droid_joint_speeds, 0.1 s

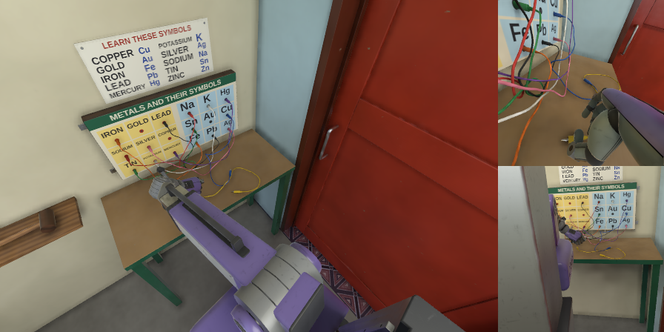R joints -2 73 55 -44 -71 132, 622 -112 40, 40 -9 -91, -30 -95 -3, 9, tips 17 28 104, 18 68 105, 6 36 86, -9 32 78, -18 32 71. Torso joints 656. Base. Camera 13 117 855, 48 -46 -74, -69 -72 0

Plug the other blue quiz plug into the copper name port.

[0.06, 0.12, -0.024, 0.03, -0.14, -0.04, 0.90, 0.000, 0.000, 0.000, 0.000, 0.000, 0.000, 0.000, 0.000, 0.000, 0.000, 0.000, 0.000, 0.000, 0.000, 0.000, 0.000, 0.000, 0.000, 0.00]
